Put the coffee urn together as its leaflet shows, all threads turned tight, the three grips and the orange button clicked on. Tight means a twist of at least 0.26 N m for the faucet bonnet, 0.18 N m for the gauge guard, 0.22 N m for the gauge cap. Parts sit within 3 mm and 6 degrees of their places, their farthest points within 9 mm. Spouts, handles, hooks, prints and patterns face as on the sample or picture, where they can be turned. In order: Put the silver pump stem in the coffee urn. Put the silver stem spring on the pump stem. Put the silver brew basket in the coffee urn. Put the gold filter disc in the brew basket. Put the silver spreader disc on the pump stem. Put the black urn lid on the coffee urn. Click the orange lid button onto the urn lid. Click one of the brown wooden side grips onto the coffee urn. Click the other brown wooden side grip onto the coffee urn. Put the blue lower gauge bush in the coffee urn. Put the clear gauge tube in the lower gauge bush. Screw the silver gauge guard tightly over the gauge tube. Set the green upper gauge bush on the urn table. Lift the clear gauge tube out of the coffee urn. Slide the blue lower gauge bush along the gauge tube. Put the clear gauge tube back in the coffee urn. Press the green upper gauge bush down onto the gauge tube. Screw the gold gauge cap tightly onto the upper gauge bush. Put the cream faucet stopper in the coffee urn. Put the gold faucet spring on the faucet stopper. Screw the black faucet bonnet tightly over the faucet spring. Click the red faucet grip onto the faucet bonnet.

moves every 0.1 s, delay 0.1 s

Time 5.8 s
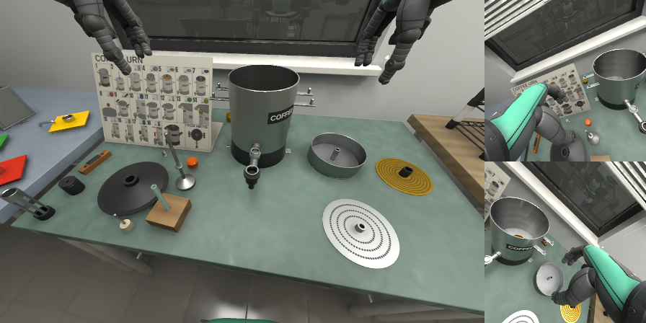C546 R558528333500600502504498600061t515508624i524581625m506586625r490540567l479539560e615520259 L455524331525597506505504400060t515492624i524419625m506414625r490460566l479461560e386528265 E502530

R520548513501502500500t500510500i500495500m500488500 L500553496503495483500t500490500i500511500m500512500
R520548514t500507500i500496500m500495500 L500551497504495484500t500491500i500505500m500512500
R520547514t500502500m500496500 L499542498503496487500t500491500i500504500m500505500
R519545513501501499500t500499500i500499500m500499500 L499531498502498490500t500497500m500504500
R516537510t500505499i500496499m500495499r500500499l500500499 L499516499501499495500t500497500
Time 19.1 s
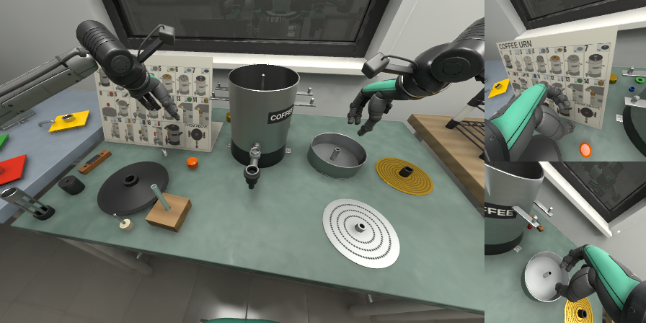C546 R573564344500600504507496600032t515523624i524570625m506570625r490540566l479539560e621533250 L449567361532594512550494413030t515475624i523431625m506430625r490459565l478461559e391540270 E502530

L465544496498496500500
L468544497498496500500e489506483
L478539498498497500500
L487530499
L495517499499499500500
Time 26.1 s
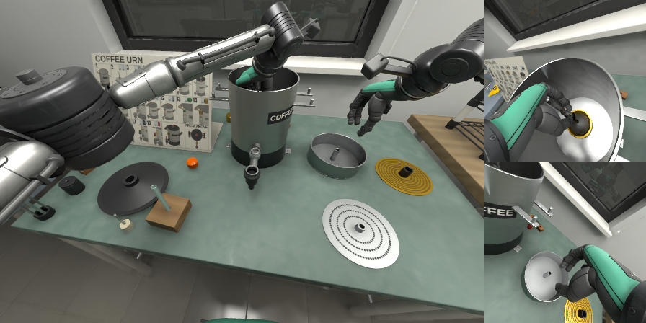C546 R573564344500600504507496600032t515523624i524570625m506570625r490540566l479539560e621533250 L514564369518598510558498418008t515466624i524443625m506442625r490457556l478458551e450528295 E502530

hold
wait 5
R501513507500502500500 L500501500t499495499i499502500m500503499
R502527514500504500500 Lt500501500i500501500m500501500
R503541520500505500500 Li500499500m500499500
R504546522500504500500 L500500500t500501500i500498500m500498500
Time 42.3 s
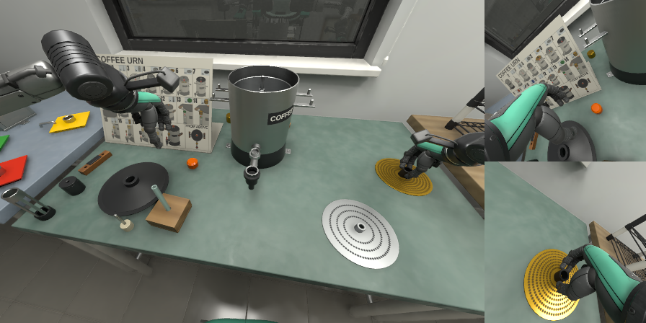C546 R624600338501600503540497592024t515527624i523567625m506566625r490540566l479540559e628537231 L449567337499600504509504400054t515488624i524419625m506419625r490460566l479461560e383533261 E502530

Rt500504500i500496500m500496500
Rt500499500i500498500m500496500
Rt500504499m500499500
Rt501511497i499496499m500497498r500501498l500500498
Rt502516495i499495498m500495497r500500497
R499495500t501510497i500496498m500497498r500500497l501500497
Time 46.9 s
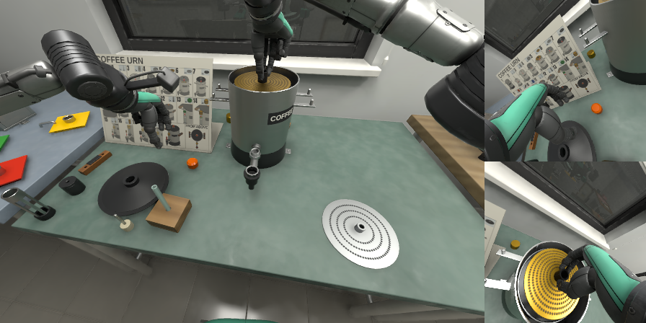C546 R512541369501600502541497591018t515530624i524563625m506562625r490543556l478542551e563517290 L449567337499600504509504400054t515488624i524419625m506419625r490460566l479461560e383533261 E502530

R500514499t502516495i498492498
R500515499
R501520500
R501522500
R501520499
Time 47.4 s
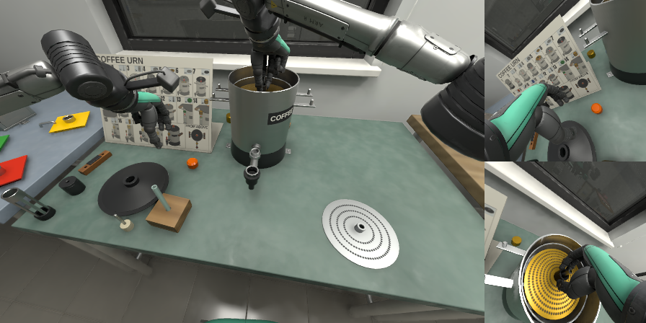C546 R512550369501600502541497591018t516531624i524564625m506562625r490543556l478542551e565521290 L449567337499600504509504400054t515488624i524419625m506419625r490460566l479461560e383533261 E502530

R500514499
hold
R500502500
hold
hold
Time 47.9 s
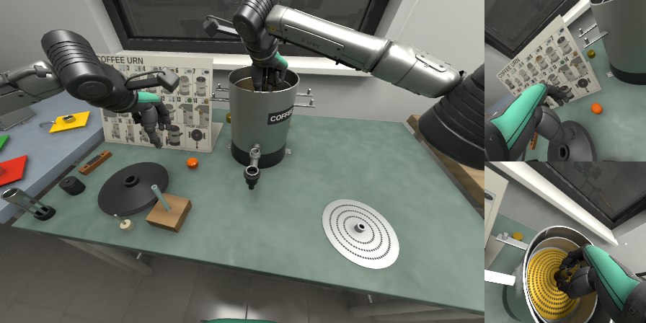C546 R513556369501600502541497591018t516531624i524564625m506562625r490543556l478542551e567524290 L449567337499600504509504400054t515488624i524419625m506419625r490460566l479461560e383533261 E502530

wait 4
R500501499t500508498i499496499m500496499
R500502499t500501500i500499500m500499500
R500501500t500499500i500501500m500501500
R500500500t500499500i500502500m500502500
R500499500t500498500i500502500m500503500
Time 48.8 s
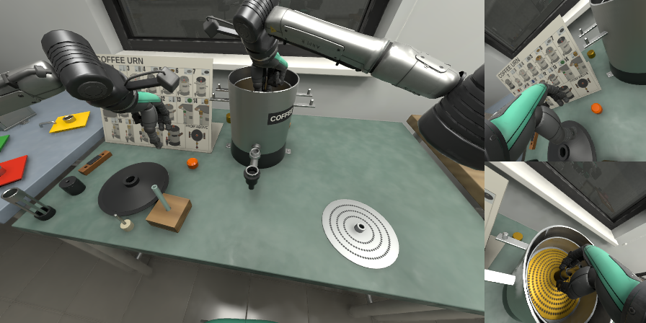C546 R513556369501600503541497591020t516529624i524565625m506563625r490543556l478542551e567524290 L449567337499600504509504400054t515488624i524419625m506419625r490460566l479461560e383534261 E502530

R500496500t500498500i500503500m500503500
R500486500t500493500i500506500m500507500r500499504l500498503
R500475500m500507500l500499503
R500468500r501497504l501498505
R500466500t499500500m500501500r500499505l501500503
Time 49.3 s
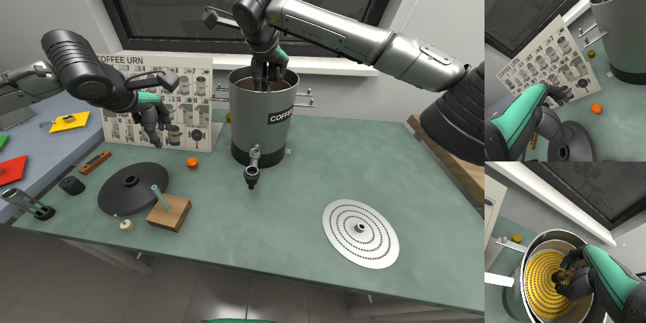C546 R513551369501600502541497591033t516523624i524571625m507571625r490542559l478541553e566522290 L449567337499600504509504400054t515488624i524419625m506419625r490460566l479461560e383533261 E502530

R501468499500501500500r500499505l500500503
R502470497500502500500r500501503l500500502
R509472487500506500500i500499500r500500502
R519473476500510500500r500500502l500500501
R530481466500513500500l500500501
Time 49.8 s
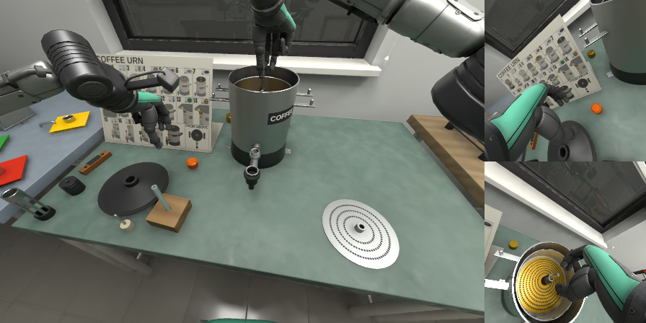C546 R514536367501600502544497590035t515522624i524572625m507572625r490541565l478540558e564514289 L449567337499600504509504400054t515488624i524419625m506419625r490460566l479461560e383533261 E502530

R537491460500514500500e540485487
R540503458500515500500e546481479 Le500500500
R541511458499515499500l501499501e545478474
R539520459499514499500e541482473
R538526460499514500500e537483471
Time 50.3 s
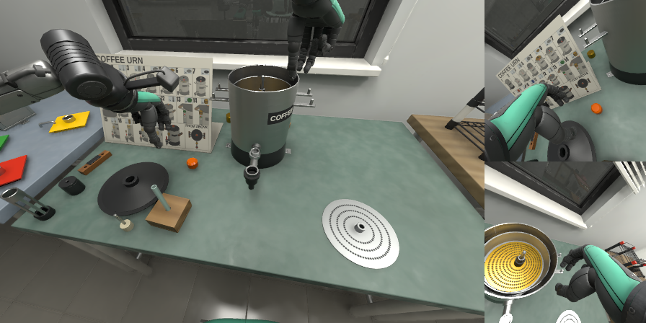C546 R531533348502600503564496577034t515522624i524571625m507572625r490540566l478540559e583506281 L449566337499600504509504400054t515488624i524419625m506419625r490460566l479461560e383533261 E502530

R536529461499514500500e531485472
R534532462499514500500e527487472
R532535463499514500500e524492475
R530538463499514500500e524503480
R529539463499514500500e522512485
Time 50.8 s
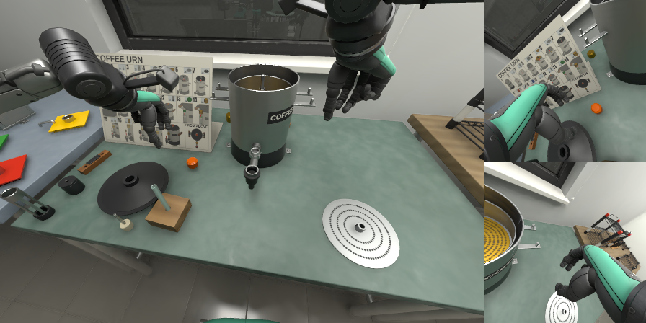C546 R549547330502600503580496559034t515522624i524571625m507572625r490540566l479539559e599500267 L449566337499600504509504400054t515488624i524419625m506419625r490460566l479461560e383533261 E502530

R527541464498513499500
R525541465499513499500
R522542465499513500500
R520543465499513500500
R518544465499513500500
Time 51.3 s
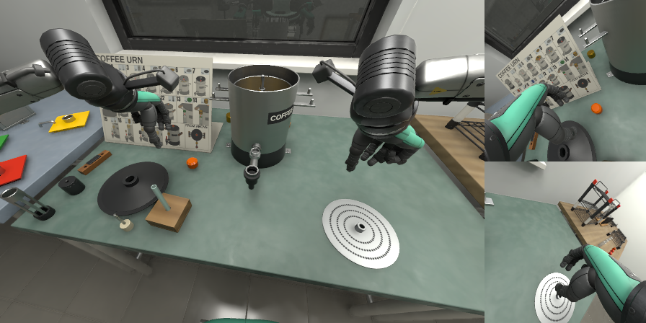C546 R562568312503600502592497539034t515522624i524571625m507572625r490540566l479539559e611508260 L449566337499600504509504400054t515488624i524419625m506419625r490460566l479461560e383533261 E502530

R516545466500514499500
R513544469500514499500e505516499
R509539477499513500500
R505530485499511500500
R502517493
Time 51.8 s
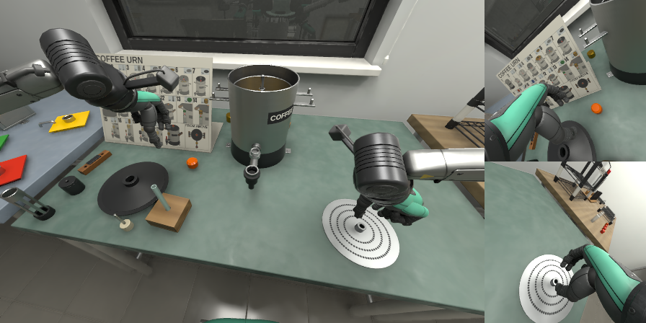C546 R570590296503600501598497517034t515522624i524571625m507572625r490540566l479539559e615517258 L449566337499600504509504400054t515488624i524419625m506419625r490460566l479461560e383533261 E502530

R500506498500502500500
hold
hold
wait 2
R500508500t500503500i500497500m500497500
R500516499i500498500m500499500
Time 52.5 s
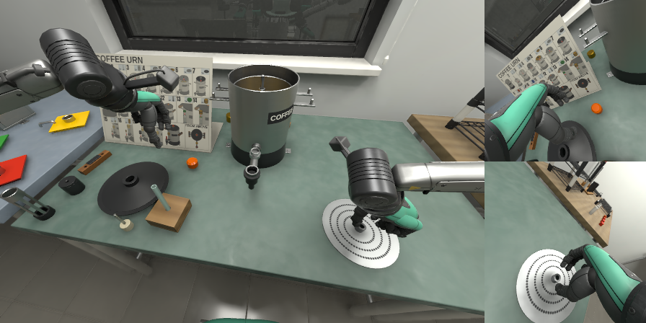C546 R570595295503600500599497511034t515522624i524571625m507572625r490540566l479539559e615519259 L449566337499600504509504400054t515488624i524419625m506419625r490460566l479461560e383533261 E502530

R500517499t501509498i500496499m500496499r500500498l500500499
R499512500t500504500i500496500m500496500r500500499l500500501
R499506500t500503500i500496500m500496500r500500501l500500501
Rt500501501i500496501m500496501r500500501
Rt500503500i500495500m500496500
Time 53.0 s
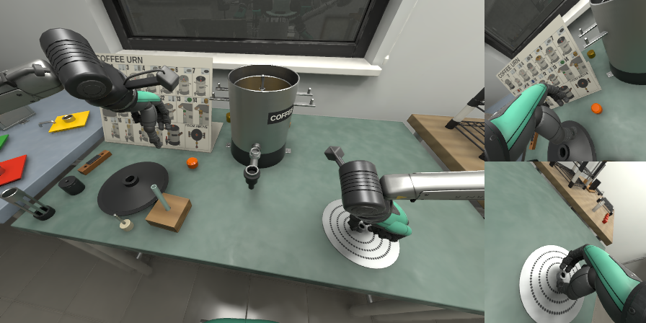C546 R570601295503600500599497511022t515529624i524566625m506566625r490540566l479539560e614521261 L449566337499600504509504400054t515488624i524419625m506419625r490460566l479461560e383533261 E502530

Rt500503500i500494500m500495500
Rt500504500i500494500m500495500
Rt500499500i500499500m500495500
Rt500501500i500498499m500499500
Rt500508497i499495498m500498498r500500499l500500499
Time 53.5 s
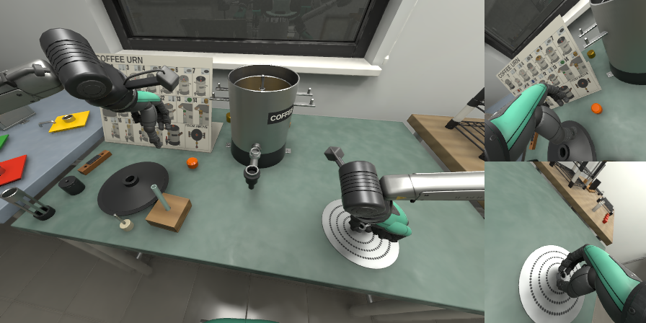C546 R570601295503600500599497511014t515531625i524560626m507560626r490540566l479539560e614521261 L449566337499600504509504400054t515488624i524419625m506419625r490460566l479461560e383533261 E502530

Rt501514496i499493498m499496498r500500497l501500497
Rt501512497
Rt502512497i499493498m500495498r500500497l501500497
R500493500r500500497l501500497
R500480502500498499500m500494498r500500497
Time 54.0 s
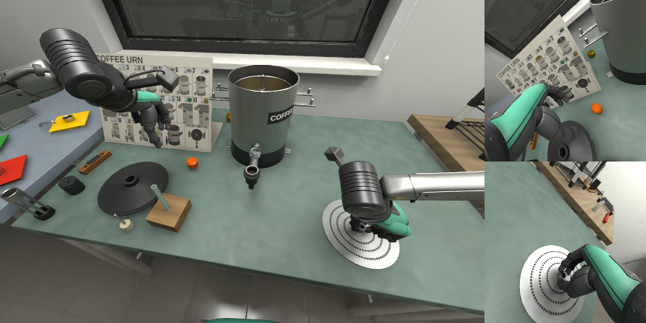C546 R570601295503600500599497511012t515533624i524559626m506560625r490540563l479539557e614521261 L449566337499600504509504400054t515488624i524419625m506419625r490460566l479461560e383533261 E502530

R498466507500496500500t501512496m500494497r500500497l500500498
R496455513501493500500r500500497l500500498e501481492 Le500499500
R494450519500491500500t502514496i498492498l500500498
R491448522500490500500t502515495i498492497m499493497r500501498l500501498
R489449524500489500500t502516495i498491497
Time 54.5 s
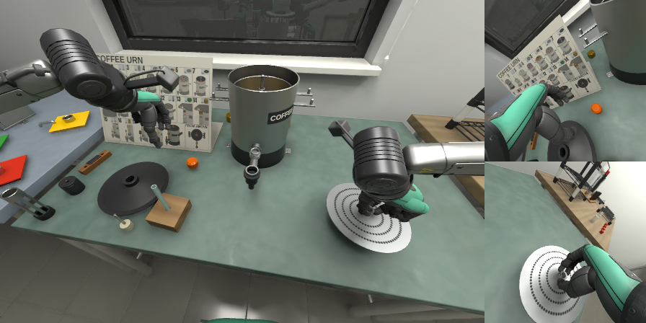C546 R569584299504600501598496520011t515533624i524558626m507560625r491540559l479539553e615515258 L449566337499600504509504400054t515488624i524419625m506419625r490460566l479461560e383533261 E502530

R487450525500488500500l500501499e490475500
R485452526500486500500r499501499l500501499e486469500
R483452526500485500500e486472500
R481453527500485500500e486478503
R479456528500484500500r500502499l500501499e485483506
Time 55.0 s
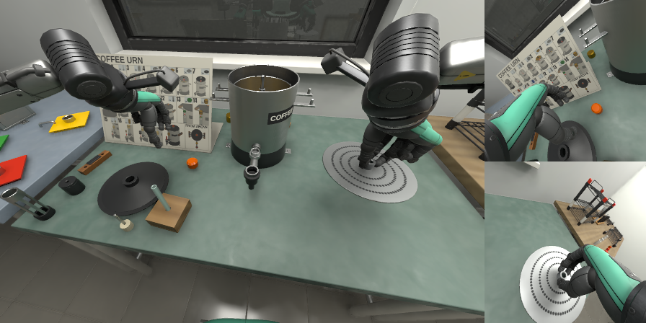C546 R562559312503600501591496541011t515533624i525558626m506560625r490541557l478541551e609502257 L449566337499600504509504400054t515488624i524419625m506419625r490460566l479461560e383533261 E502530

R476458530500483501500e484484507 L500499500
R474460531500482501500e482486509
R472462533501482500500e479487511
R470466534501481500500e477488513
R468471535501481500500
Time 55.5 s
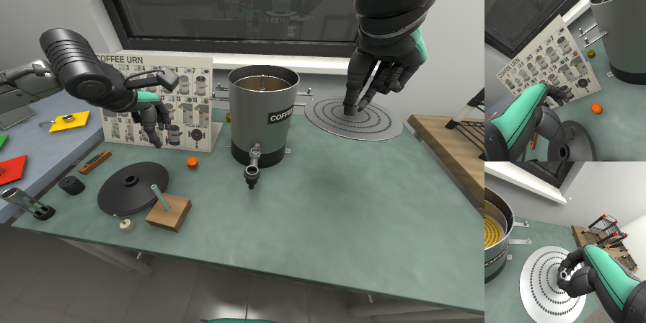C546 R549538327503600501575497566011t515533624i525558626m506560625r490543556l478542550e600494262 L449566337499600504509504400054t515488624i524419625m506419625r490460566l479461560e383533261 E502530

R466474537501482501500
R464480539501484501500
R463486541500485500500
R463492542501486500500
R463499543501488500500
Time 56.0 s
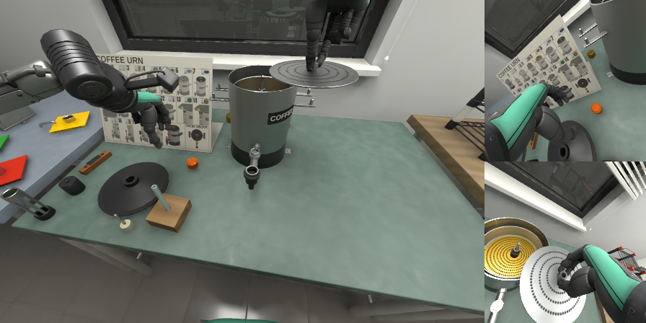C546 R532526346502600502552497585011t515533624i525558626m506560625r490543556l478542550e585491271 L449566337499600504509504400054t515488624i524419625m506419625r490460566l479461560e383533261 E502530

R465507542501491501500
R466515541501495501500
R473522534501498501500
R482525524501500500500
R492521513
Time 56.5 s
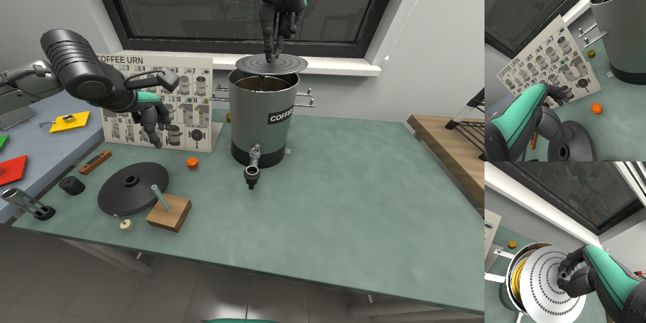C546 R514529366502600502540498592011t515533624i525558626m506560625r490543556l478542550e564497282 L449566337499600504509504400054t515488624i524419625m506419625r490460566l479461560e383533261 E502530

hold
hold
hold
hold
R500502499502500501500
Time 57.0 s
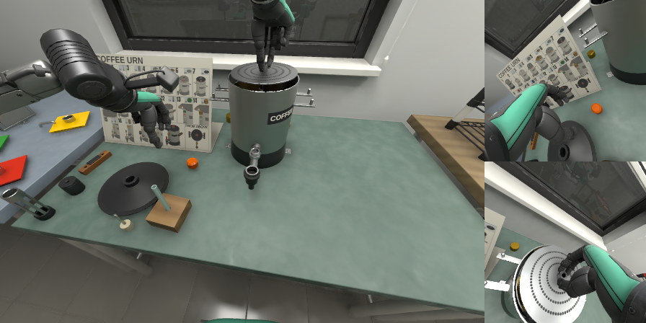C546 R512535369502600503540497592011t515533624i525558626m506560625r490543556l478542550e560500284 L449566337499600504509504400054t515488624i524419625m506419625r490460566l479461560e383533261 E502530

R500504499503500502500
R501507499502500502500i497491496
R501510499
R500515500
R500517500
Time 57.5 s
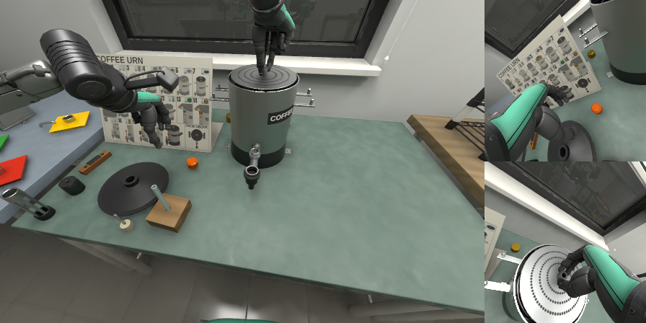C546 R512537369500600505540495592011t515533624i524558625m506560625r490543556l478542550e563500284 L449566337499600504509504400054t515488624i524419625m506419625r490460566l479461560e383533261 E502530

R500516499
R500512499
R500507499
hold
hold
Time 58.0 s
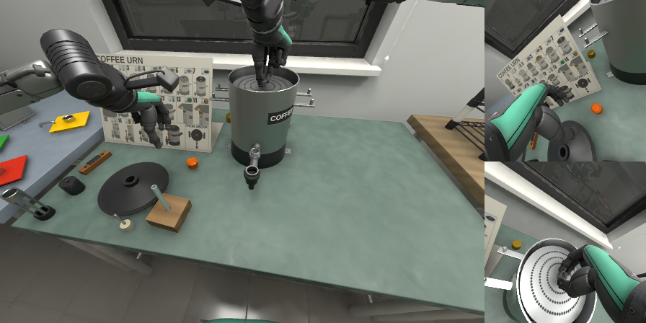C546 R512545369500600505540495591011t515533624i523558625m506560625r490543556l478542550e565503284 L449566337499600504509504400054t515488624i524419625m506419625r490460566l479461560e383533261 E502530

R500501500t501512496i499493498m500495498 L491506496500504500500
Rt500504499i500498499m500498499 L481512491500507500500
Rt500499500i500501500m500501500 L470518486500510499500
R499500499t500499500m500501500 L465522484500510499500
R500499500t500498500i499502500m500502500 L462526484500507499500
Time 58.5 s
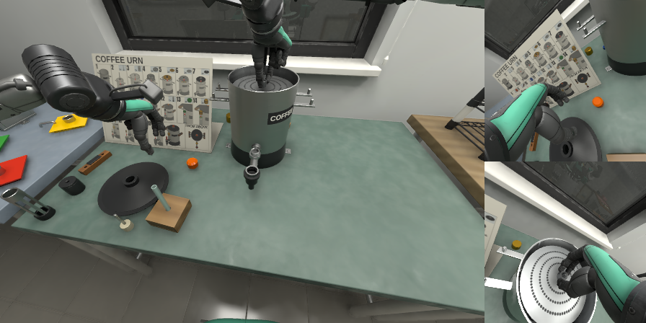C546 R512545369500600505540495591013t515532624i524559625m506560625r490543556l478542550e565503285 L443571334500600504501504400054t515488624i524419625m506419625r490460566l479461560e378534252 E502530

R500496500t500498500i500502500m500502500 L463528485500505500500
R501487500t500495500i500507500m500506500r500499501l500499501 L465529486500504500500
R501477500t500498500i500504500m500503500r500499502 L468529487500505500500
R504475499501501502500t500493500i500508500m500507500r500498506l501498505 L475525490500506500500
R510479499501501504500t500493500i500508500m501508500r500500505l501499503 L484519493500505500500
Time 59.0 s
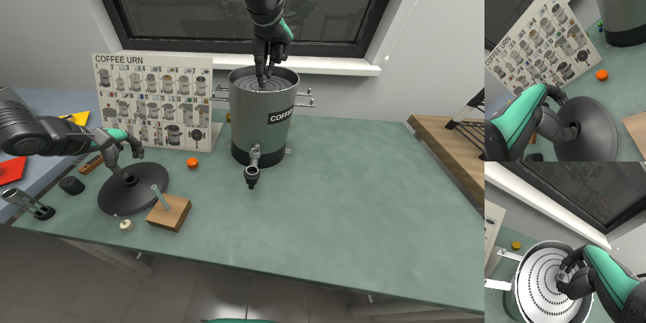C546 R512540369500600505540496592023t515528624i524565625m506566625r490542557l478541551e564501284 L425585327500600504490504401054t515488624i524419625m506419625r490460566l479461560e372533232 E502530

R526484499501500507500r500499503l501499506 L493511497500503500500
R541485499501500509500r500500502 L498504499
R552488499501500512500r500500502l500499504 L500500500
R556495500501499513500r500500502l500500502
R557504503501498514500r500500502l500500501
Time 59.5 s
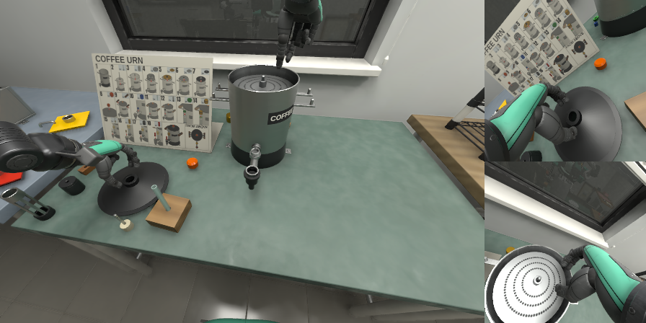C546 R526532369487599507541499591038t515521624i524573625m507574625r490541563l479539558e579500280 L421590325501600504485504401054t515488624i524419625m506419625r490460566l479461560e372533227 E502530

R555513505501498514500
R552522507501497515500r500499502
R547529509502496515500
R542536511502496514500
R537541512501496513500
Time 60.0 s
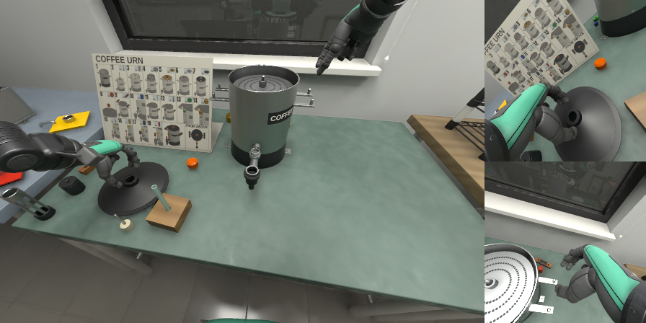C546 R552539372462592508535507593038t515521624i524573625m507574625r490540566l478539559e602512271 L421590325501600504485504401054t515488624i524419625m506419625r490460566l479461560e372533228 E502530

R531545512501496512500
R526545512501497510500
R520538510501498507500
R514528507501498505500
R507515503
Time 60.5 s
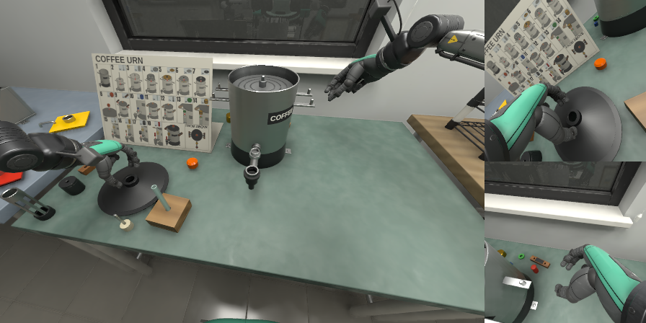C546 R566560378445583506528512595038t515521624i524573625m507574625r490540566l478539559e608526269 L421590325501600504485504401054t515488624i524419625m506419625r490460566l479461560e372533227 E502530

hold
R500499500
hold
hold
hold
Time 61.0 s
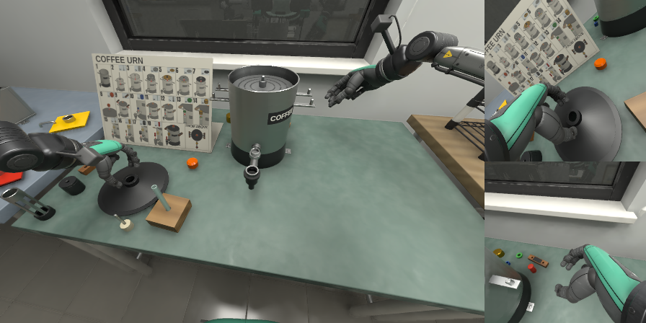C546 R568564379443582506526511596038t515521624i524573625m507574625r490540566l478539559e608528269 L421590325501600504485504401054t515488624i524419625m506419625r490460566l479461560e372533228 E502530

L500508500499500500500t500497500i500503500m500503500
L500516500t500495500i500502500m500502500
L500518499t501486499i499506500m500506499r500499498l500499498
L500512499t500496500i500504500m500504500r500499500l500499500
L500506500t500497500i500505500m500504500
L500502500t499503501i500505500m500504501r500500501l500501501
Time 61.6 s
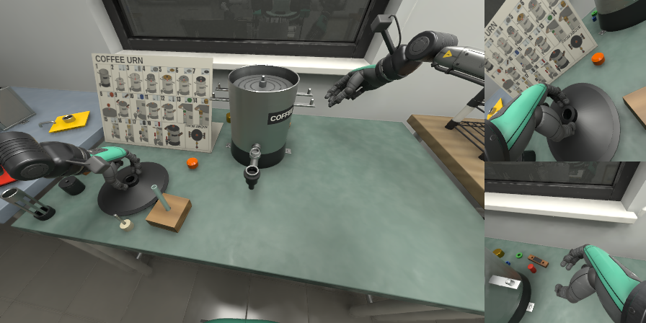C546 R568564379443582506527511596038t515521624i524573625m507574625r490540566l478539559e608528269 L421596325501600503485503401039t516478624i524425625m506424625r490459565l479460559e372533229 E502530

Li500505500m500504500
Lt500502500i500505500m500505500
Li500501500m500505500
Li500499500m500505500
Lt500497500i500502500m500501500
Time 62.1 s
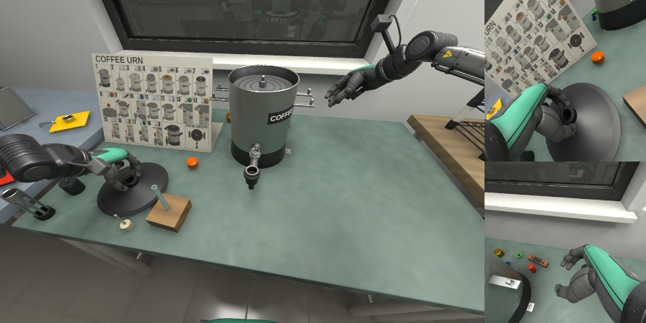C546 R568564379443582506527511596038t515521624i524573625m507574625r490540566l478539559e608528269 L421597325501600503485503401036t515482624i524431626m506430625r490459566l478461560e372534229 E502530

Lt501486498i499507499m500505498r500500498l501499498
Lt501482497i499509498m500507497r500500497
Lt501482496i499508498m500508497r500500497l501500497
Lt501481495i499509497m500509496r500500497l501500497
L501492500t501480495i499510497r500500497
